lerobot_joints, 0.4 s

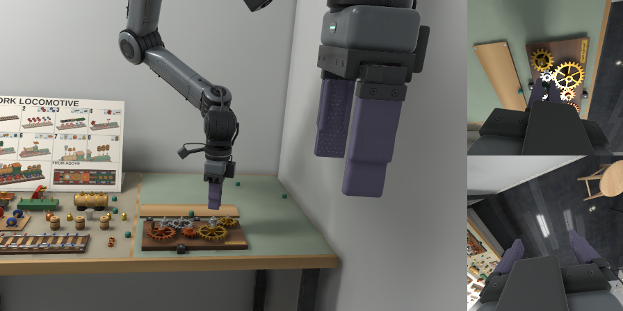R joints -6 107 -12 130 -65 2 129, 303 -438 415, 0 0 -100, 0 -100 0, 94. L joints -22 38 -26 105 -43 -59 70, 196 253 80, 0 0 -100, -16 -99 0, 14. Torso joints 767. Base. Camera 192 -791 514, 4 96 -28, 100 -2 7
{"right_j1.pos": -6.3, "right_j2.pos": 107.1, "right_j3.pos": -11.8, "right_j4.pos": 129.9, "right_j5.pos": -65.3, "right_j6.pos": 1.7, "right_j7.pos": 129.5, "right_grip.pos": 100, "left_j1.pos": -21.7, "left_j2.pos": 37.7, "left_j3.pos": -26.1, "left_j4.pos": 104.8, "left_j5.pos": -42.6, "left_j6.pos": -59.5, "left_j7.pos": 70.0, "left_grip.pos": 15, "t1.pos": 766.6, "forward.pos": 0.0, "left.pos": 0.0, "turn_left.pos": 0.0}

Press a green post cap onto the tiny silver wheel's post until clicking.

{"right_j1.pos": -6.2, "right_j2.pos": 107.1, "right_j3.pos": -11.9, "right_j4.pos": 129.9, "right_j5.pos": -65.3, "right_j6.pos": 1.7, "right_j7.pos": 129.4, "right_grip.pos": 100, "left_j1.pos": -21.5, "left_j2.pos": 37.3, "left_j3.pos": -26.7, "left_j4.pos": 104.8, "left_j5.pos": -41.9, "left_j6.pos": -59.8, "left_j7.pos": 69.7, "left_grip.pos": 0, "t1.pos": 766.6, "forward.pos": 0.0, "left.pos": 0.0, "turn_left.pos": 0.0}
